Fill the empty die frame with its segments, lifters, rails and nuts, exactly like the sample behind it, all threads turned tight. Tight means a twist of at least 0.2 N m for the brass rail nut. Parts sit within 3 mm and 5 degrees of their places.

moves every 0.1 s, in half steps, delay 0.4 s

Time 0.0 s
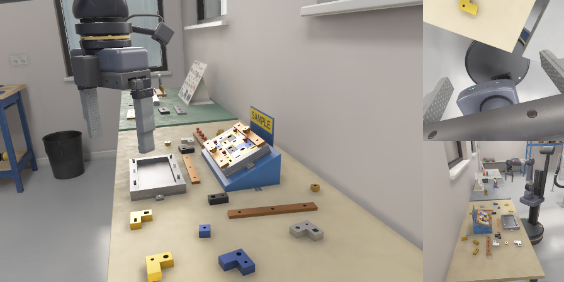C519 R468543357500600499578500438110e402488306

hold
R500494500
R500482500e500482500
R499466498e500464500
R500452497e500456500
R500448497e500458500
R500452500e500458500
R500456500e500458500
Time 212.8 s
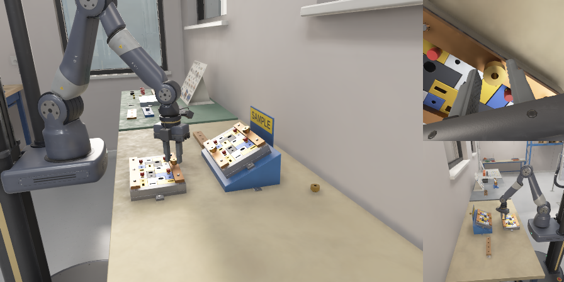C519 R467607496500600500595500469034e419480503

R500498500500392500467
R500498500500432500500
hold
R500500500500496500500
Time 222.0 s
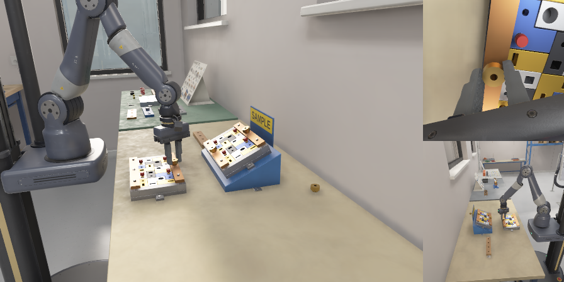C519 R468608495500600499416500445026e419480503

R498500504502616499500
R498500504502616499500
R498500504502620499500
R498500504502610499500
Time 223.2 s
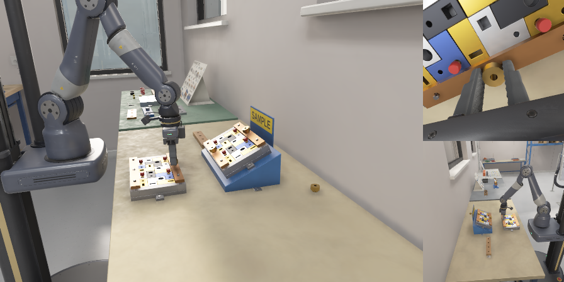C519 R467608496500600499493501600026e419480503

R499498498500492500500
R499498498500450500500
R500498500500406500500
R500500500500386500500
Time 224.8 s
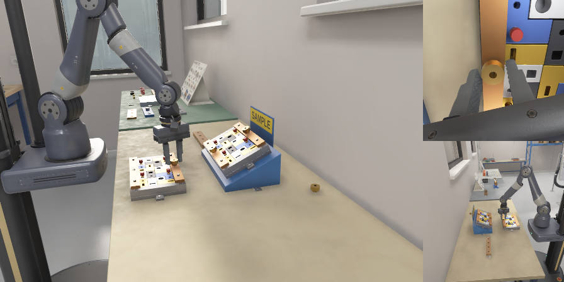C519 R467608496500600500422500438033e419480503

hold
hold
R498500501500508500500
R498500501500546500500
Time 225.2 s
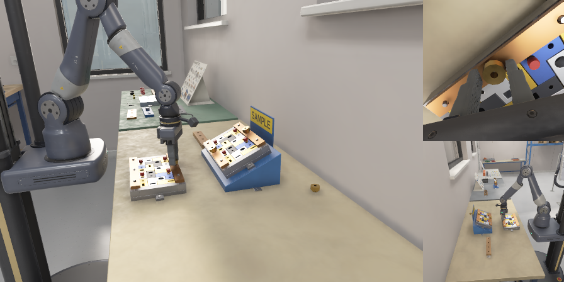C519 R467608496500600500497500400029e419480503

R498500501500588500500
R498500501500606500500
R498500501500608500500
R498500501500608500500
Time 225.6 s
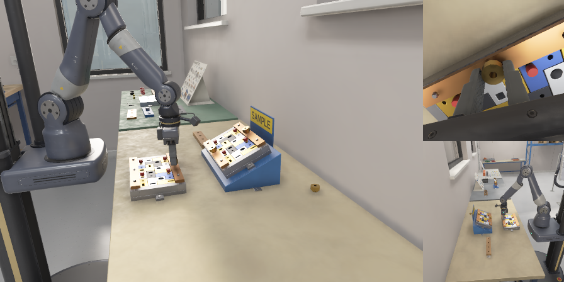C519 R467608496500600500506500400026e419480503

R498500501502608499500
R497500500502610499500
R497500500502610499500
R497500500502608499500
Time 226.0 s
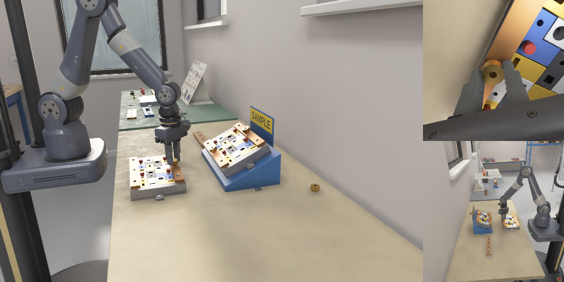C519 R467608496500600500438500421026e419480503

R497500500502606499500
R497500500500590500500
R496500498500576500500
R494500499500568500500
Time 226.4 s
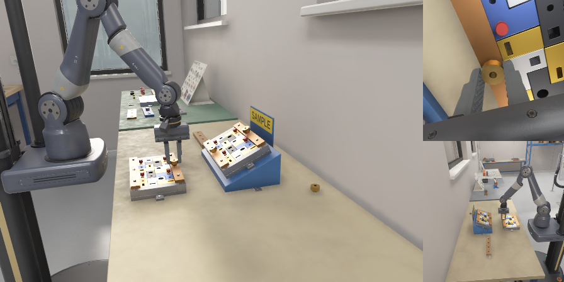C519 R467608496500600500400500491026e419480503

R494500499500562500500
R494500499500540500500
hold
hold
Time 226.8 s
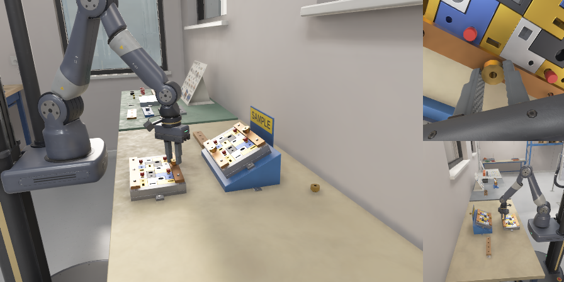C519 R468608496500600500417500556026e419480503

hold
R496500501501520502500
R496500501501534502500
R496500501500526500500
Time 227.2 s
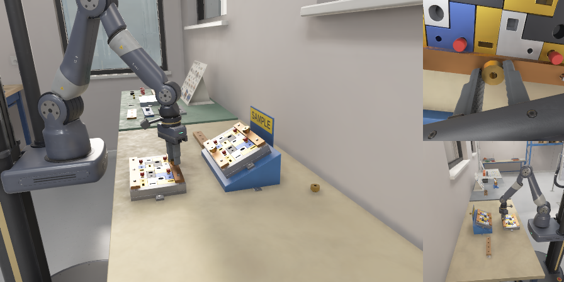C519 R468608496500600499437501578026e419480503

R496500501500510500500
hold
hold
R496500501500518500500
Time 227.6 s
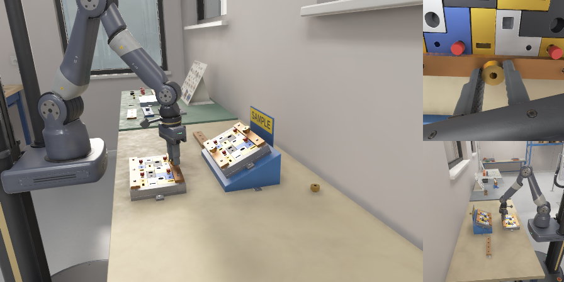C519 R468608496500600500448500585026e419480503

R496500501500534500500
R497500502501526502500
hold
hold
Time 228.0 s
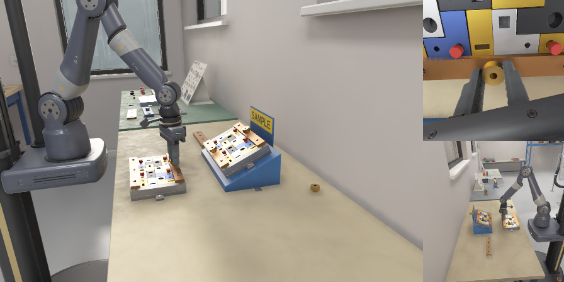C519 R467608496500600500452500588026e419480503

R497500502502520499500
R497500502502536499500
R497500502500528500500
hold
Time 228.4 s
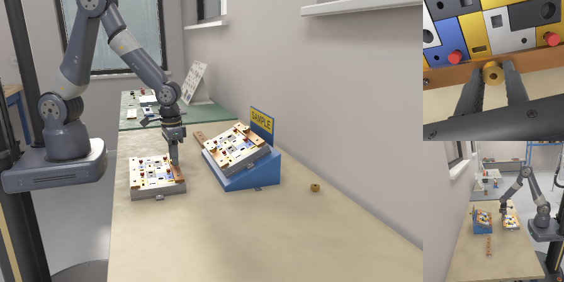C519 R467608496500600499466500594026e419480503

hold
R497500502501502502510
R497500502501502502507
hold
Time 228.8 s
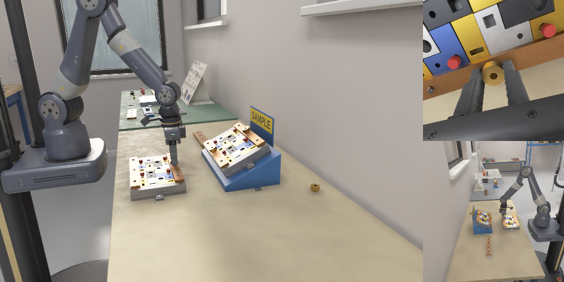C519 R467608496500600499482501598026e419480503

R499498498
R499498498502494499500
R499498498500462500500
R500500500500426500500
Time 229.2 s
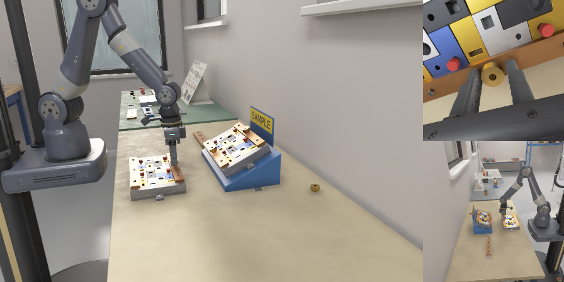C519 R467608496500600500483500599034e419480503

R500500500500410500500
R499500498499408498500
R497498500499408498500
R498498501500416500467
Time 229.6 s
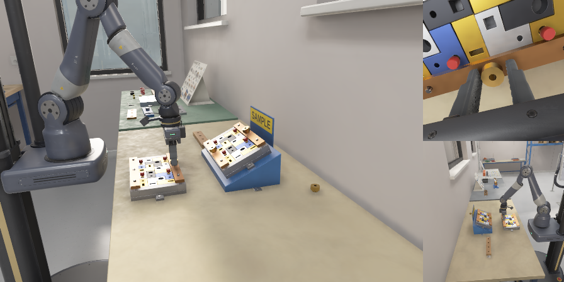C519 R467608496500600500471500596033e419480503

R500500500500448500500
hold
hold
hold
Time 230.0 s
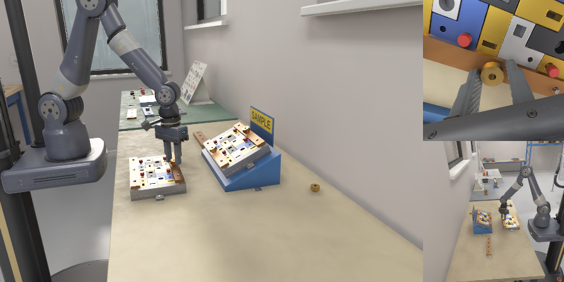C519 R467608496500600500417500556033e419480503

R496500501501518502500
R496500501501534502500
R496500501500528500500
R496500501500514500500
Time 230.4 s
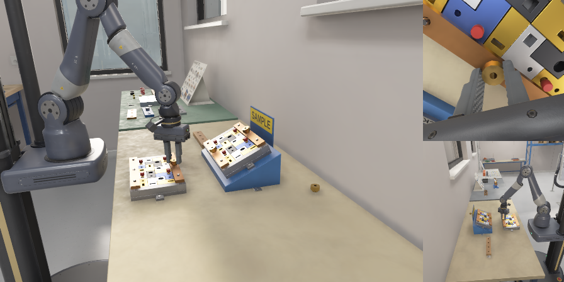C519 R467608496500600500406500535026e419480503

hold
hold
R496500501501522502500
R496500501501538502500
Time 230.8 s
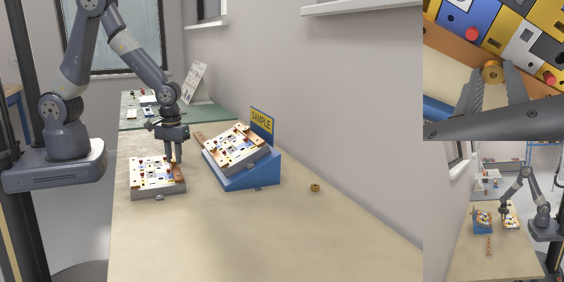C519 R468608496500600500412500548026e419480503

R494500499500530500500
hold
hold
R496500501501520502500
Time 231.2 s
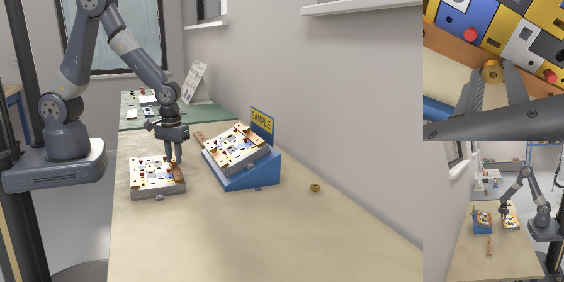C519 R468608496500600500415500553026e419480503

R496500501501536502500
R496500501500530500500
hold
hold
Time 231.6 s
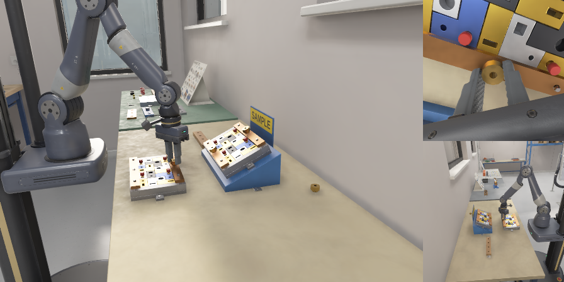C519 R468608496501600500423500563026e419480503

R496500501501506502510
R496500501501504502508
hold
hold
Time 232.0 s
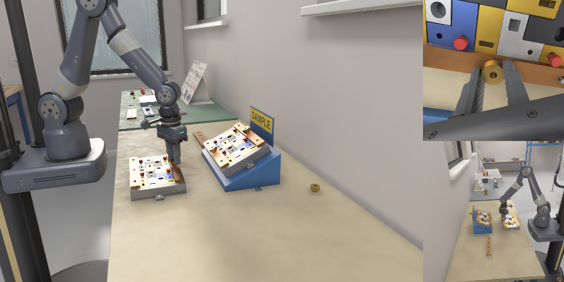C519 R468608496501600500434500575026e419480503

hold
hold
R499478498
R497456500
R497446500
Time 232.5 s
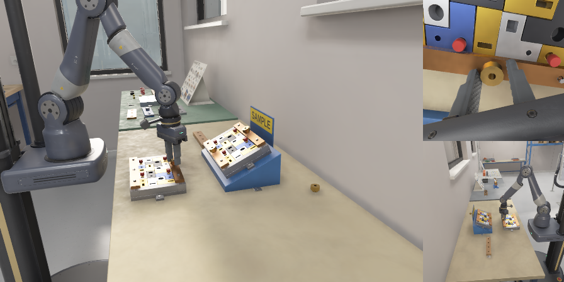C519 R467608496500600500435500576034e419480503

R498452501
R500470500
hold
hold
hold
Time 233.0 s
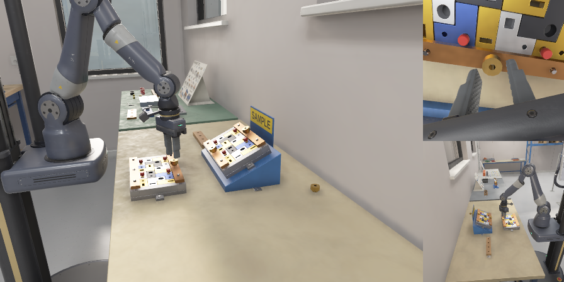C519 R467600496500600500435500576034e413477504

B500498500
B500491500
B500480500
R499500496 B500470500
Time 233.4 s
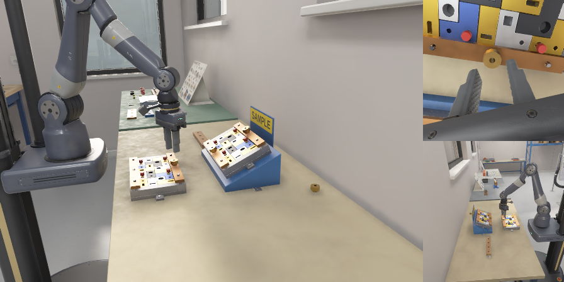C519 R467597496500600500435500576034e411476504

B500461500
B500453500
B500445501
B500440501
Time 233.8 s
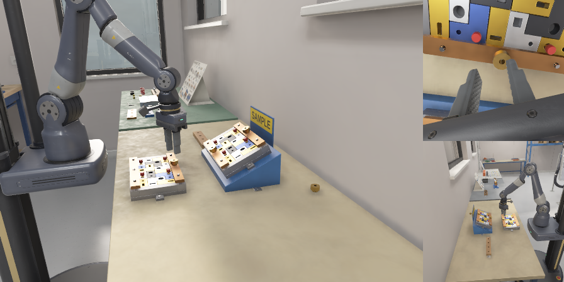C519 R468597491500600500435500576034e412476500

B500436500
B500433500
B500431501
B500432501
